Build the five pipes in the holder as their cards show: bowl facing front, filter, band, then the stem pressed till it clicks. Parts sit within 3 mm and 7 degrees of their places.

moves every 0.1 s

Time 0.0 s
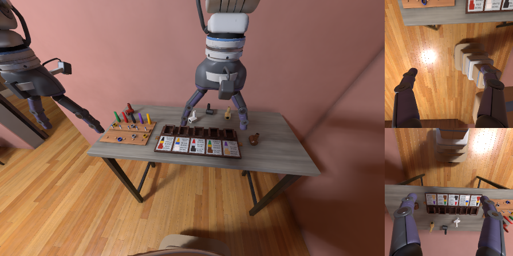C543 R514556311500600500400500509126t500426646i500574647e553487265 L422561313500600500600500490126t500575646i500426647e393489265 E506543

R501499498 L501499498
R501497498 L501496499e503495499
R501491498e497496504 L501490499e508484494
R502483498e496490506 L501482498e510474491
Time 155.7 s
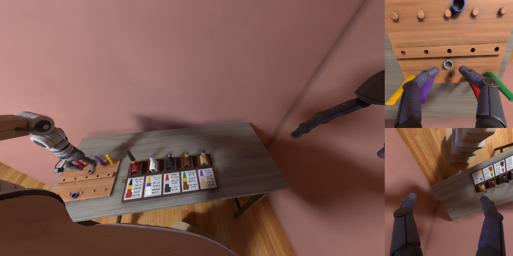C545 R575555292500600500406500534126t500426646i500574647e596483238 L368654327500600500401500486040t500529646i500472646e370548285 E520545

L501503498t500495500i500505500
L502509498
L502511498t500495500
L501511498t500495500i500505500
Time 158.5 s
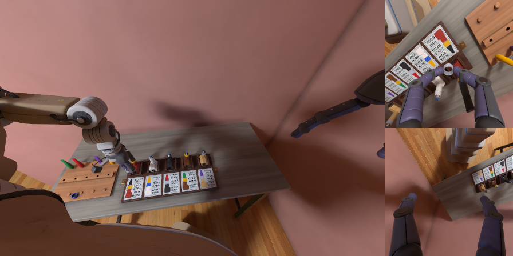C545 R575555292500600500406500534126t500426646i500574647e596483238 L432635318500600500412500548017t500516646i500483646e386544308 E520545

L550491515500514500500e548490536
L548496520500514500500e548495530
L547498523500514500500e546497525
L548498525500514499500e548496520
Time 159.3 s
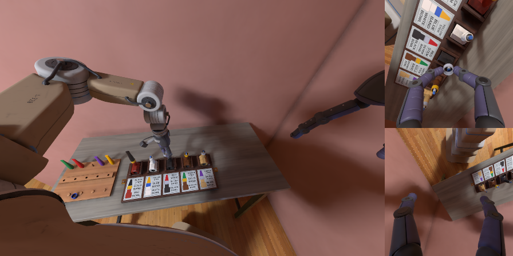C545 R574555291500600500406500534126t500426646i500574647e595483238 L469634338499600499436500577017t500516646i500483646e423541327 E520545

L507500504
hold
hold
L499499499
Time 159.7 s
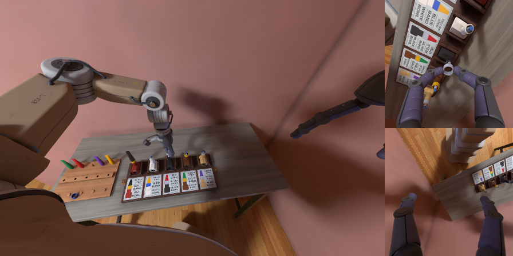C545 R574555291500600500406500534126t500426646i500574647e595483238 L471634339500600500438500579017t500516646i500483646e425541327 E520545

hold
hold
hold
L499499499
hold
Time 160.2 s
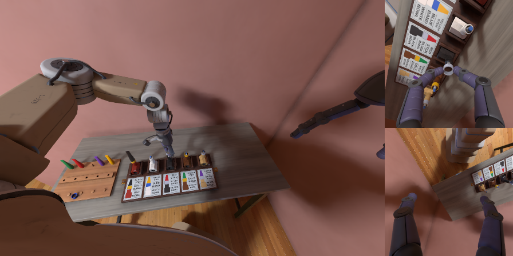C545 R574555291500600500406500534126t500426646i500574647e595483238 L471634339500600500438500579017t500516646i500483646e424541327 E520545

hold
hold
L499504499
L499510499
L500509499
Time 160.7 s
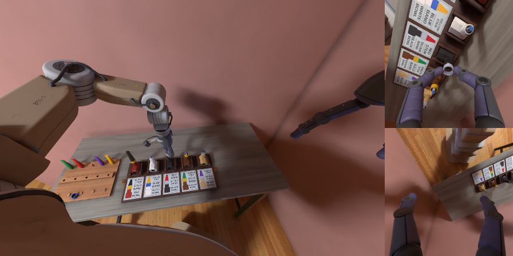C545 R574555292500600500406500534126t500426646i500574647e595483238 L471637339500600500438500579017t500516646i500483646e424543327 E520545

L500506499
L500507499
L500508498
L500507498
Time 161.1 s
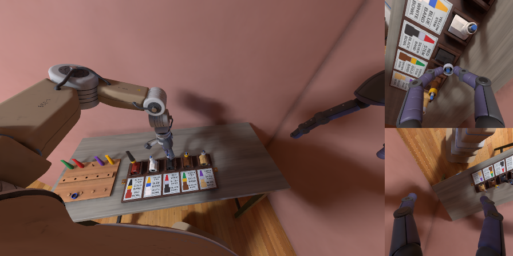C545 R574555291500600500406500534126t500426646i500574647e595483238 L471640339500600500438500579017t500516646i500483646e425545327 E520545

L500505499
hold
hold
hold
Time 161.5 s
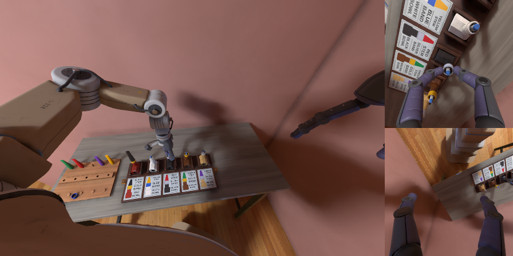C545 R574555291500600500406500534126t500426646i500574647e595483238 L471642339500600500438500579017t500516646i500483646e425546327 E520545

hold
Lt500493498i500510497
L500499499500501500500t500498499i500503499
Lt500501500i500499500
L500498498500501500500t500503500i500497500
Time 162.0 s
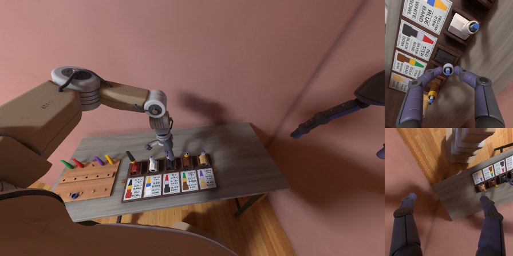C545 R574555291500600500406500534126t500426646i500574647e595483238 L471642340500600500439500579019t500517646i500481646e425546327 E520545

Lt500505500i500495500
L500496499500501500500t500512500i500490500
L499490499t500509500i500492500
L496483498i500495500
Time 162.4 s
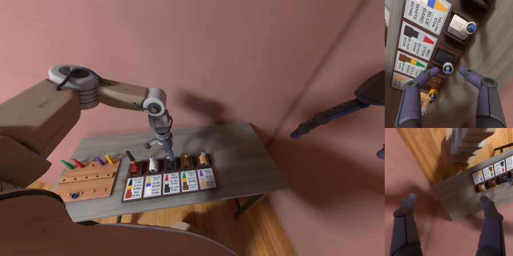C545 R574555291500600500406500534126t500426646i500574647e595483238 L470641339500600500440500580038t500528646i500473647e425545327 E520545

L482479496500501500500
L466477494500502500500
L457476493500503500500
L454476493500503501500e461480485
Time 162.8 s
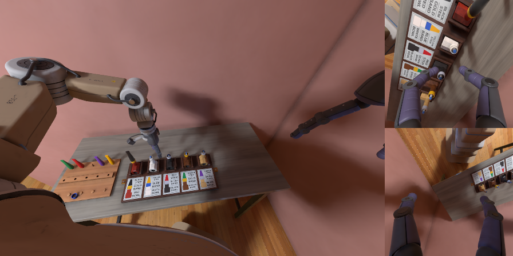C545 R574555291500600500406500534126t500426646i500574647e595483238 L458631338501600500442500582040t500529646i500472647e411539324 E520545

L454477492500503501500e462479481
L455477490e460486477
L455479488499502500500e462494474
L455482488499503501500e463494472
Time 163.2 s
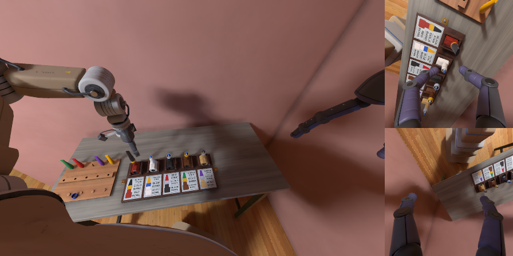C545 R574555292500600500406500534126t500426646i500574647e596483238 L435621333501600500446500584041t500529646i500472647e392533313 E520545

L456497487500503501500e469503473
L458512485500503501500
L461522485500503501500
L461528485500503501500
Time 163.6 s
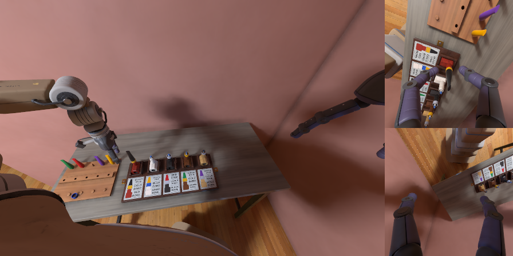C545 R575555292500600500406500534126t500426646i500574647e596483238 L417627327500600500450500587041t500529646i500472647e378538300 E520545

L462525483500503500500
L460522480500503500500
L458520478500503501500
L458518477e484511462
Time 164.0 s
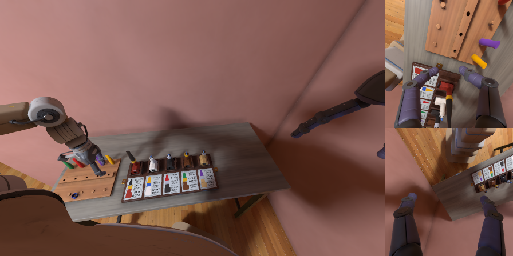C545 R575555292500600500406500534126t500426646i500574647e596483238 L399638319501600499454501589041t500529646i500472647e369547284 E520545

L459517477501502501500e487506464
L460518476501503501500
L459518474500503501500
L461517473500503500500
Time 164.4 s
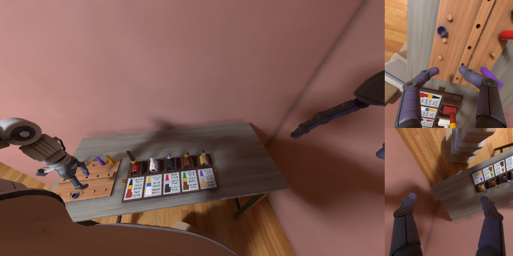C545 R575555292500600500406500534126t500426646i500574647e596483238 L381647309500600499457501590041t500529646i500472647e364549268 E520545

L463517473501503500500
L466516474501503501500
L476511480e499502484
L485506488500501500500e500504491
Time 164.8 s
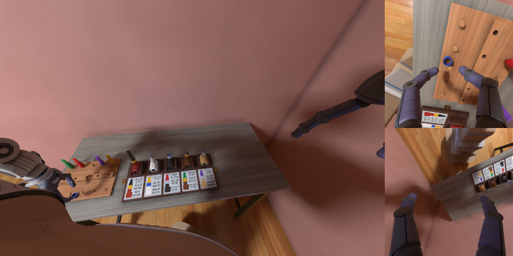C545 R575555292500600500406500534126t500426646i500574647e596483239 L368653299500600500460500592041t500529646i500472647e364549257 E520545

L493502494500501500500
L499499497
hold
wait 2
L500499499
